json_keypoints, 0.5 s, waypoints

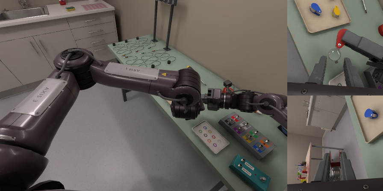R 571 -90 128, 16 94 -31, 28 -34 -90, 17. L 518 -82 119, 63 -19 -75, 21 -89 41, 32. Camera 133 18 569, 66 17 -73, 24 -97 0
{"right": {"points": [551.4, -202.2, 164.7, 565.6, -83.3, 144.7, 576.2, -96.0, 111.4]}, "left": {"points": [442.1, -59.0, 208.6, 523.6, -105.2, 129.3, 512.9, -59.3, 108.4]}}

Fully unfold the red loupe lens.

{"right": {"points": [551.4, -202.4, 164.7, 566.6, -84.5, 141.8, 575.4, -95.1, 114.0]}, "left": {"points": [440.0, -64.7, 200.7, 535.1, -102.1, 132.7, 524.3, -56.2, 111.9]}}
